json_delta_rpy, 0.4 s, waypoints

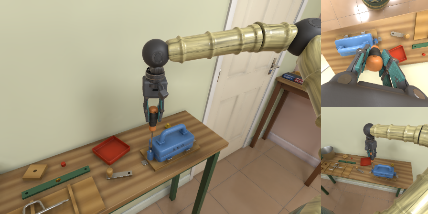R 658 -158 1109, 0 -2 -100, 50 87 -1, 32. Base. Camera 191 196 1514, 65 -54 -53, -60 -80 7

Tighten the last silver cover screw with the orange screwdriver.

{"arm": {"position": {"x": -0.2, "y": 0.1, "z": -1.7}, "rotation": {"roll": 0.0, "pitch": 0.0, "yaw": 3.0}, "grip": 0.21}}
